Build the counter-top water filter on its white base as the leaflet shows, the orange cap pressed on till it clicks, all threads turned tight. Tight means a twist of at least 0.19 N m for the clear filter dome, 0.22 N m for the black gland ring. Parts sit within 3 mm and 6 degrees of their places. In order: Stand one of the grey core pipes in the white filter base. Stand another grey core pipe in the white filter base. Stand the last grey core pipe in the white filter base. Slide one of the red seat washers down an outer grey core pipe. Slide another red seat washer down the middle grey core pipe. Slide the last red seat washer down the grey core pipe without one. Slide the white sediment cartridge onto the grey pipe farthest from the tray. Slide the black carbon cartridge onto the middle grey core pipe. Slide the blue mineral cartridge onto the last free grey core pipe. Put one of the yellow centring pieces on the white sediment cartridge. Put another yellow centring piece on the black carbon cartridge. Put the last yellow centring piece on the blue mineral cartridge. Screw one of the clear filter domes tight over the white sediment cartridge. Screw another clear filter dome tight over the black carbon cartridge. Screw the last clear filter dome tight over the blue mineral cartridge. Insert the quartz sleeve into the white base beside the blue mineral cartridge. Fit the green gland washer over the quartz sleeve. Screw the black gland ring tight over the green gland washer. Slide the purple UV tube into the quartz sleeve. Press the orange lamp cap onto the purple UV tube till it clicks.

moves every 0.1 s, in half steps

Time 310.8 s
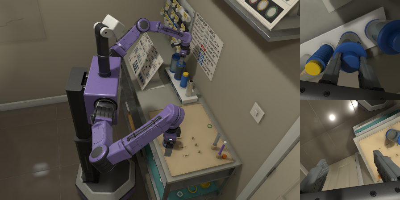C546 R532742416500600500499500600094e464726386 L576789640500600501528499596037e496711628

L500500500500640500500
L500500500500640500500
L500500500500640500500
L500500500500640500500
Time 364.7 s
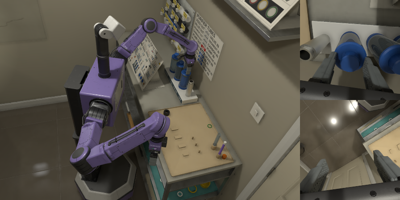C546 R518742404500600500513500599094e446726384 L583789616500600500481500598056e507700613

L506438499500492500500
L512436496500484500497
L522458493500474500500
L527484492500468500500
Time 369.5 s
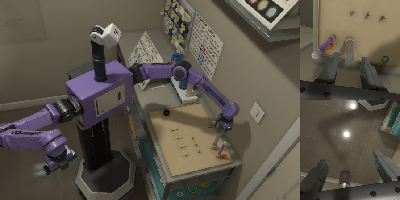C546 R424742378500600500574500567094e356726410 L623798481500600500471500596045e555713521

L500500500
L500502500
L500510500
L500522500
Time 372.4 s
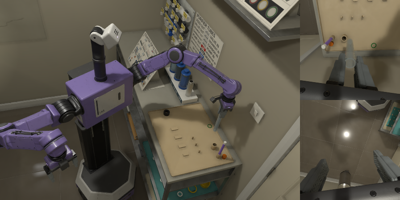C546 R424742379500600500574500567094e357726410 L615762489501600499496501600022e546695533

L464416538502532502500
L473436527502526502500
L486464516
hold
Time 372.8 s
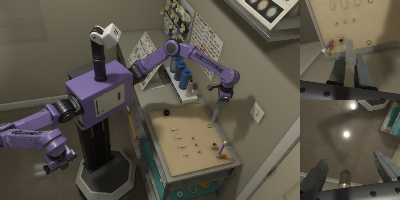C546 R424742379500600500574500567094e357726410 L611751493500600500510500600022e542689540

hold
hold
hold
hold
B500500507
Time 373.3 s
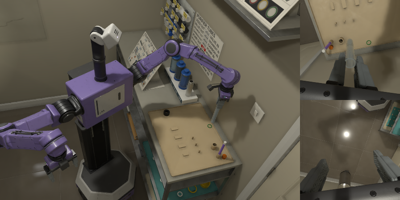C546 R424742378500600500574500567094e357726410 L611751493500600500510500600022e542689540

B500500520
L500500502 B500500535
R504498504 L502500506 B500500548
R506498504 B500500559
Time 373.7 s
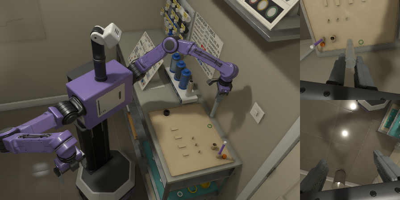C546 R436742378500600500568500573094e366726403 L612751509500600501501499600022e539689550

L502500506 B500500568
B500500573
B500500576
R500500500 B500500576
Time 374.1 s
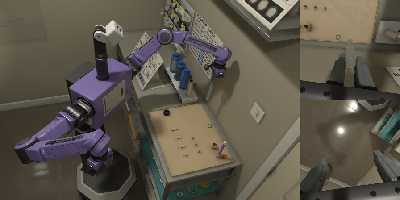C546 R466742381500600500551500586094e392725391 L610751547500600500480500598022e530689571

B500500573
L500500502 B500500566
B500500557
B500500546
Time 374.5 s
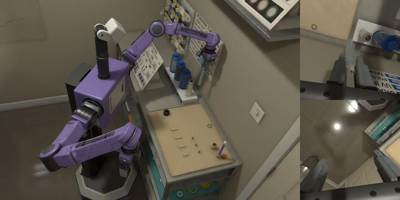C546 R493742390500600500533500594094e418725385 L601751581500600500461500592022e518689588

R496500498 L498498495 B500500533
B500500518
R497500496
R495500496 L500498496
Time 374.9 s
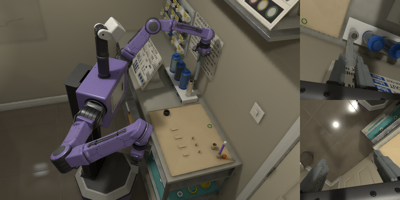C546 R501742394500600500527500596094e427725384 L596751591500600500455500589022e513689593

R497500496
hold
hold
hold
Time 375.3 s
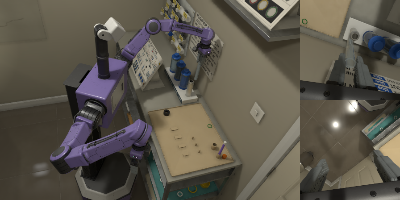C546 R500742393500600500527500596094e426726384 L597751590500600500455500589022e513689593

L481504506500512500500
L465508512500522500500
L463520511500524500500
L474530507500516500500
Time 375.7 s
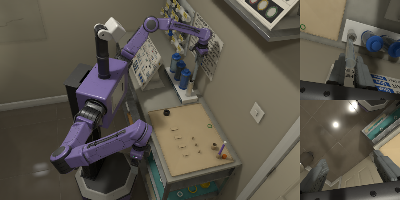C546 R500742393500600500527500596094e426726384 L592753592500600500465500594022e509688596

L489526504
hold
hold
L498500499
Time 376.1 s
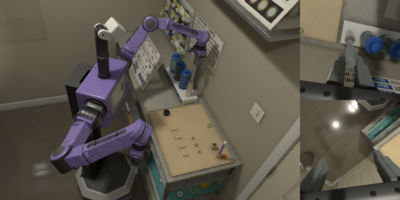C546 R500742393500600500527500596094e426726384 L591756592500600500468500595022e508688597

hold
hold
hold
hold
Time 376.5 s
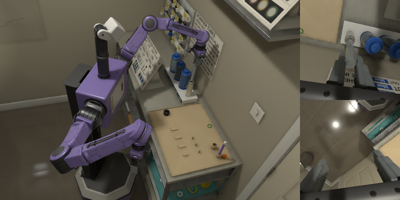C546 R500742393500600500527500596094e426726384 L591756592500600500468500595022e508688597

L502500501
L502500501
hold
hold
hold
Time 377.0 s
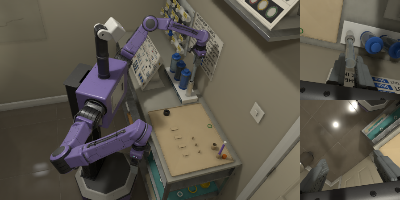C546 R500742393500600500527500596094e426726384 L591756592500600500468500595022e508688597

L500504500
L498508499
L498510499
L498510499
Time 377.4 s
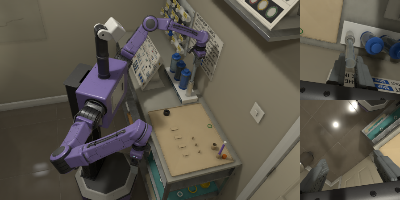C546 R500742393500600500527500596094e426726384 L591758592500600500468500595022e508688598

L500510500
L499510502
hold
hold
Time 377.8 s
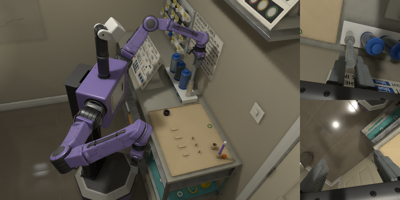C546 R500742393500600500527500596094e426726384 L591759592500600500468500595022e509688598

hold
hold
hold
L500498500
L498498499
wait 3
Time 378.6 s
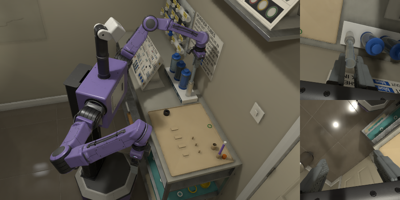C546 R500742393500600500527500596094e426726384 L591759592500600500468500595022e508688598

L500510500
L500524500
L500542500
L500554500
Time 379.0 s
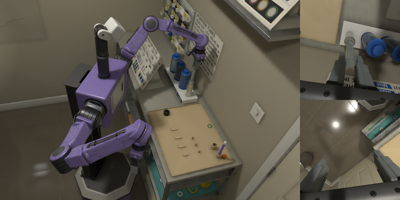C546 R500742393500600500527500596094e426726384 L591764592500600500468500595022e509689598

L500562500
L500564500e514518512
L500566500
L500566500
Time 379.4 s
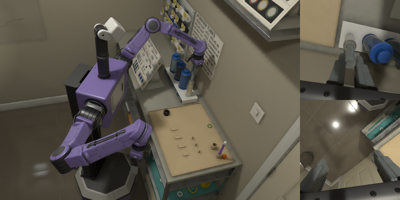C546 R500742393500600500527500596094e426726384 L591776592499600500468500595022e512692599

L499566502
L499564502
L500560500
L498556499
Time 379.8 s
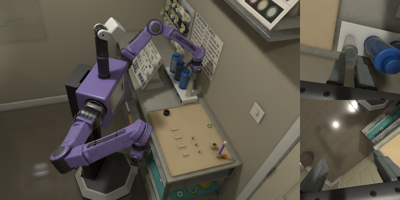C546 R500742393500600500527500596094e426726384 L591787592500600500468500595022e516695600

L498544499
L499532502500500500522
L499516502
L500506500
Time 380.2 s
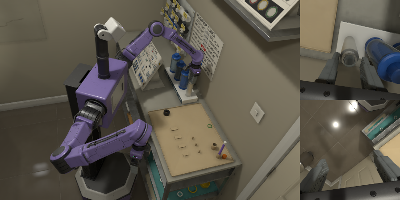C546 R500742393500600500527500596094e426726384 L591793592499600500468499595044e518697599

hold
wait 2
L502476501
L504456500498498499500
L520446496498490499500
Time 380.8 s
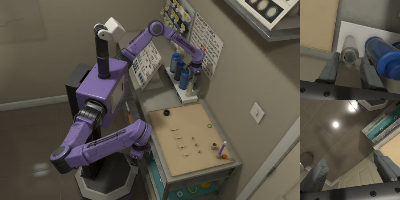C546 R500742393500600500527500596094e426726384 L591790592500600500467500595044e517696599

L530456493500486500500
L528474494500488500500
L517490497
L504498500500498500500
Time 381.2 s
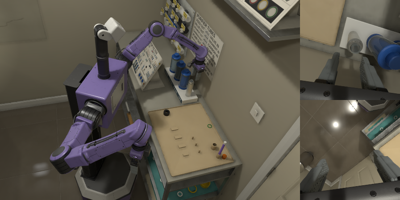C546 R500742393500600500527500596094e426726384 L596784591500600500461500592044e518696597

hold
hold
hold
hold
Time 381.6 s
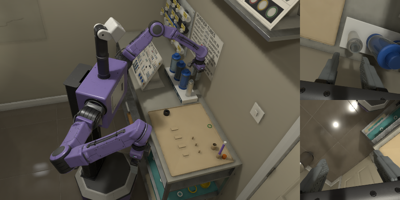C546 R500742393500600500527500596094e426726384 L595784591500600500461500592044e518696597

B500500496
B500500484
L500500500 B500500466
R496500498 L500498496 B500500449
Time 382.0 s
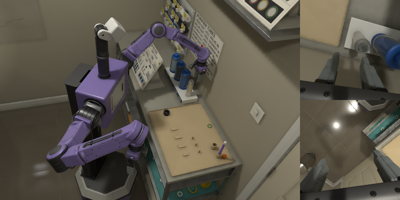C546 R495742391500600500531500595094e420726384 L599784585500600499465500594044e522696593

R494502493 B500500438
L498498493 B500500433
L499500496 B500500433
B500500438
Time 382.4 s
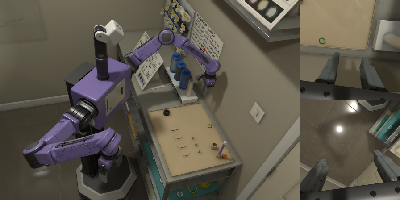C546 R469742381500600500549500587094e395726390 L608784551500600500483500599044e535696575

Le503502507 B500500449
R501498504 L501500504 B500500464
B500500482
R504498502 L501502506
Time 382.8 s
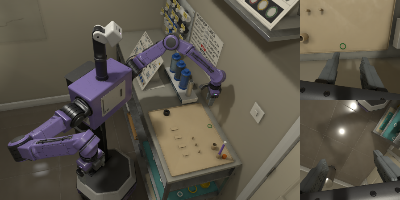C546 R453742379500600500558500581094e381726395 L611784532500600500495500600044e541696564

R506498503 L501502506
hold
hold
hold
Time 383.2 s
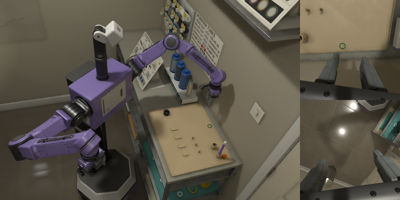C546 R454742379500600500558500581094e381725395 L611784533500600500494500600044e541696565

hold
hold
hold
L506520499500498500500
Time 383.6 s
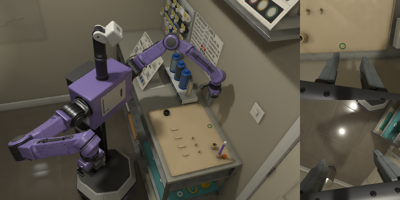C546 R454742379500600500558500581094e381725395 L611784533500600500494500600044e541696565

L513542495500494500500
L519570490500490500500
L526590487500486500503
L532612483500484500500
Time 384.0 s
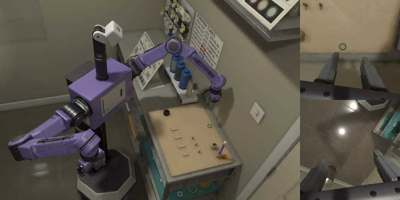C546 R454742379500600500558500581094e381726395 L614795531499600500489500599047e546702561

L536624482500482498500
L536630482500482498500
L534628482500482498500
L530618485498484498500
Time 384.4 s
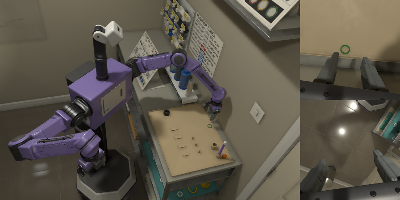C546 R454742379500600500558500581094e381726395 L621818528499600501478499598047e554718552

L526602487498488498500
L517578492498492498500
L509556495
L504530498
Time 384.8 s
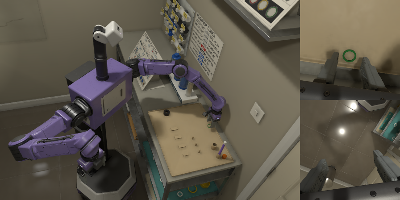C546 R454742379500600500558500581094e381726395 L624833526499600500472500596047e557732548

hold
L500502500
hold
hold
L500510500
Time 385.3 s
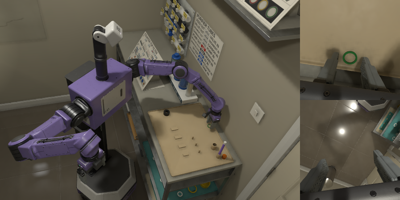C546 R454742379500600500558500581094e381726395 L624835526500600500472500596047e558733548

L500518500
L500520500
L500514500
hold
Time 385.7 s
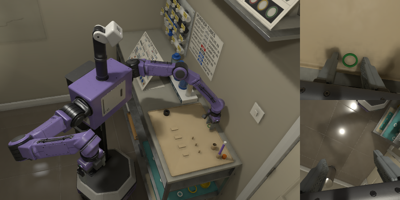C546 R454742379500600500558500581094e381725395 L624838526500600500472500596047e558736547

L500502500
hold
L500502500500498500497
hold
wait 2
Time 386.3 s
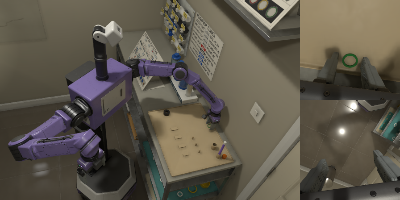C546 R454742379500600500558500581094e381725395 L624838526500600500471500596044e558736547

L500502500500500500497
hold
L500502500500500500497
hold
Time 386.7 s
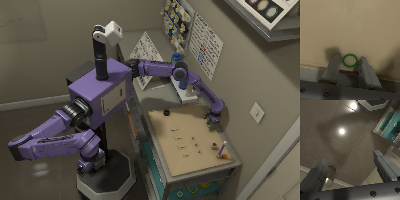C546 R454742379500600500558500581094e381726395 L624838526500600500471500596038e558736547

L500502502500500500497
hold
L500502502500500500497
hold
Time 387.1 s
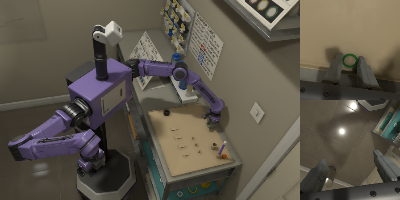C546 R454742379500600500558500581094e381726395 L624838526500600500471500596032e558736547

L502502500500500500497
hold
hold
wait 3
L497484506
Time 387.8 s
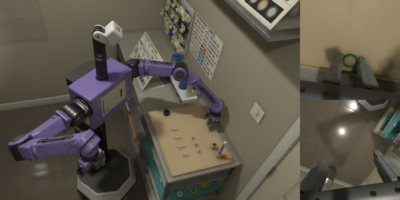C546 R454742379500600500558500581094e381725395 L624838526500600500471500596031e558736547

L492464515e497458524
L482442536
L469430559
L459418584
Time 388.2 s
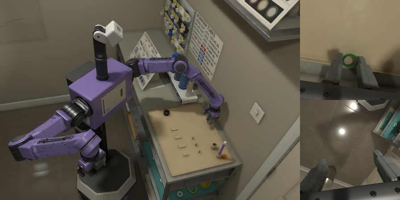C546 R454742379500600500558500581094e381725395 L621830532501600500471500596031e557725553

L451410597
L446408605
L444408609
L442406610
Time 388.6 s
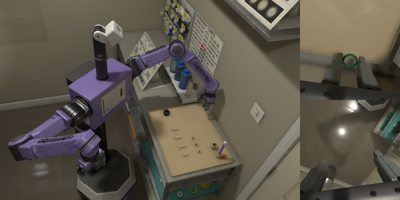C546 R454742379500600500558500581094e381725395 L612813550501600500471501596031e548707568

L442406610
L442406610
L444408611e419438545
L444414611e422438512
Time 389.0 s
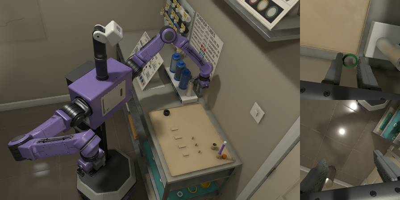C546 R454742379500600500558500581094e381725395 L602796570501600499471501596031e533693581

L446424609e433442483
L451446597e450456474
L459474584e472472477
L471504559e496490479
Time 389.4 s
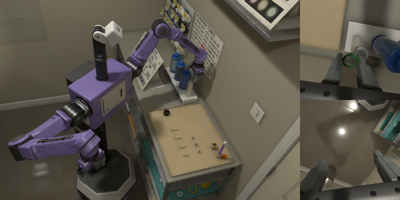C546 R454742379500600500558500581094e381725395 L593786587501600500471501596031e523685579

L486524535e512500479
L494524515e516504484
hold
hold
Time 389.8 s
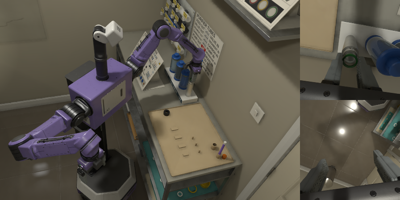C546 R454742379500600500558500581094e381725395 L591790592500600500471500596031e525685576

hold
hold
L500504502
L500506502e505502490
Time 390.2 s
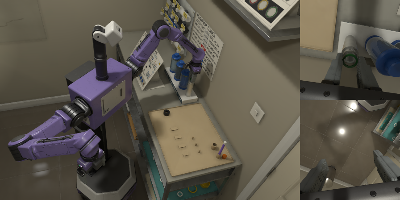C546 R454742379500600500558500581094e381725395 L591789592500600500471500596031e525685576

L500510502e510502485
L500510500e510502483
L498510500e510502485
L500508500e507502487
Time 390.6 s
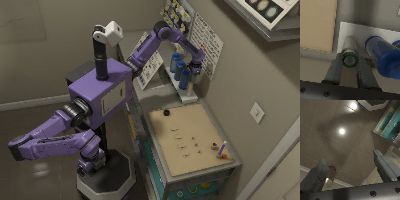C546 R454742379500600500558500581094e381725395 L591791592500600500471500596031e527685573

hold
hold
L500500500
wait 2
L500506500
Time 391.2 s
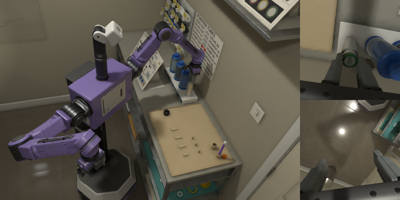C546 R454742379500600500558500581094e381725395 L591792592500600500471500596031e527685572

L500510500500500500515e509504491
hold
L500504500
hold
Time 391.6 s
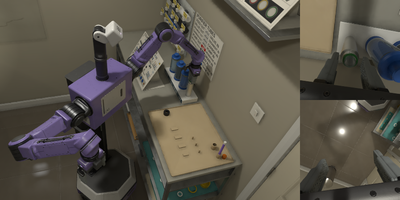C546 R454742379500600500558500581094e381725395 L591793592500600500471500596046e528686571

hold
hold
L500480500e496494485
L498464498e489486471
L494454485500496500500e483480452
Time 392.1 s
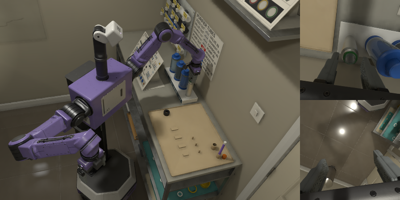C546 R454742379500600500558500581094e381725395 L590789592500600500471500596046e527685569

L482460466500488500503e480480442
L471472438500480500500e471478432
L459486415500472500504
L449498396500464500500
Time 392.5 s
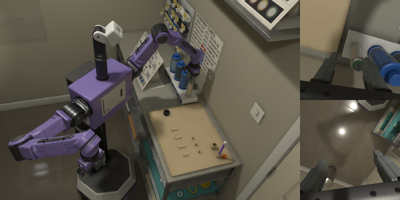C546 R454742379500600500558500581094e381725395 L585785580501600500459500591053e522681557

L442506387500460502500
L444510389500462502500
L449510400498466502500
L459508419498472500500
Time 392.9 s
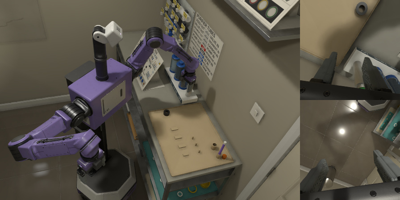C546 R454742379500600500558500581094e381725395 L575786561500600501439500579053e514678542

L468506440498478500500
L482504466
L492502485498494502500
hold
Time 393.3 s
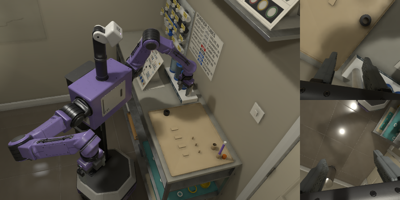C546 R454742379500600500558500581094e381725395 L572787555500600500433500574053e510678537

hold
hold
B500500501
B500500510
